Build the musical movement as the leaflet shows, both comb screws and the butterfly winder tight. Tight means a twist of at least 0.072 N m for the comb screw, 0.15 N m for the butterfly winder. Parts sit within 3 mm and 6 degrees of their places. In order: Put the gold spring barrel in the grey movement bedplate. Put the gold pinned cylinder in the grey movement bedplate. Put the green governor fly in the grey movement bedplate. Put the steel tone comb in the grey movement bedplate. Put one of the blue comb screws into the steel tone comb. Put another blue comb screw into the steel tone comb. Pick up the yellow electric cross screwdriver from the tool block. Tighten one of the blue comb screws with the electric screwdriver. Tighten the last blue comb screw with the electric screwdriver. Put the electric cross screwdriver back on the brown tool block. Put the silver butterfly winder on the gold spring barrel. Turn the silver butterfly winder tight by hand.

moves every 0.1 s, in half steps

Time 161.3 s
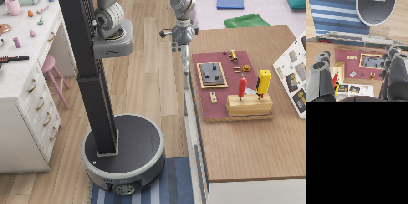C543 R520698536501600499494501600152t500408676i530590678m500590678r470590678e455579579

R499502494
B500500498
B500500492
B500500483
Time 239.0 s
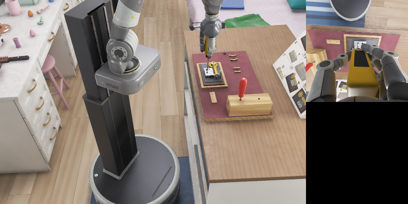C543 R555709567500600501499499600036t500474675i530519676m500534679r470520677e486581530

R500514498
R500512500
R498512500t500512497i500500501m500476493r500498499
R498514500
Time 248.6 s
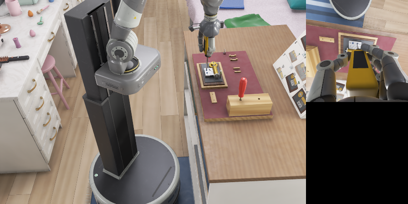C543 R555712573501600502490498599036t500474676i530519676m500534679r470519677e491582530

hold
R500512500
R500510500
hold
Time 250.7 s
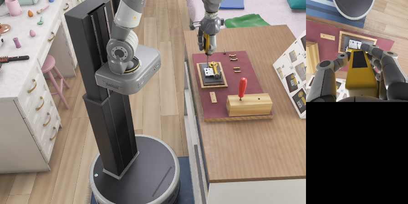C543 R556708573500600501482499598037t500473676i530519676m500533678r470519677e489582530

R526470464500504500500
R548480435500506500500
R563486416500506500500
R568490411500506500500t500510497
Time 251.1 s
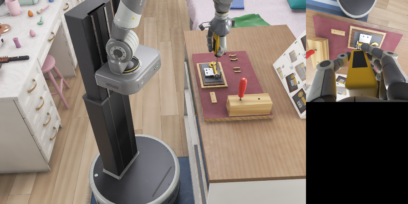C543 R567704558500600501486499599037t500473676i530519676m500533679r470520676e489582527

R568490409500506500500m500481495
R568490409500508500500i500502500
R568490409498508500500
R568492409498508498500
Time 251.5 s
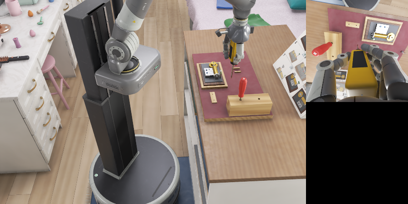C543 R582701537499600501492499600037t500473676i530519676m500533679r470520676e497586520

R568492411500508498500m500479494
R568490409500506498500
R568490409498506498500
R566492411498506498500
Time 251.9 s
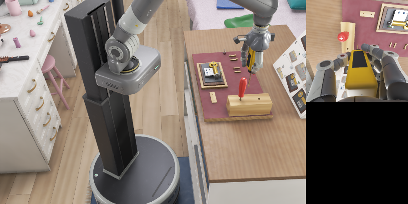C543 R598699517500600501497499600037t500473676i530520676m500533679r470520676e506592512

R560496423500506498500
R548504435500506498500
R527518464
R508526488
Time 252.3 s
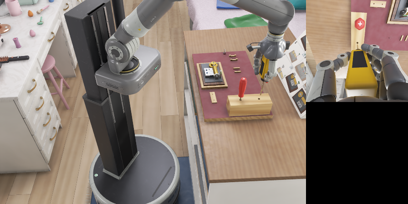C543 R607701505500600501500499600037t500473676i530520676m500533679r470520676e514599507

R498518500
hold
hold
hold
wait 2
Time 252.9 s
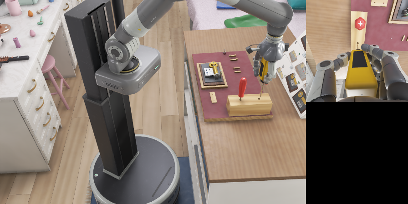C543 R606703506501600500500500600037t500473676i530520676m500533679r470520676e514599506

R498500502
hold
hold
hold
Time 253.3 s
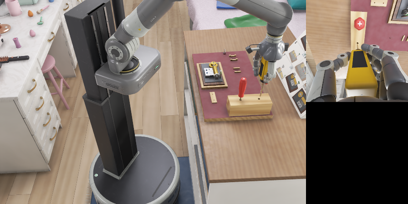C543 R606703506501600500500500600037t500473676i530520676m500533679r470520676e514599507

R498508498502500502500
R497514496
R500518498502500502500
R500518500
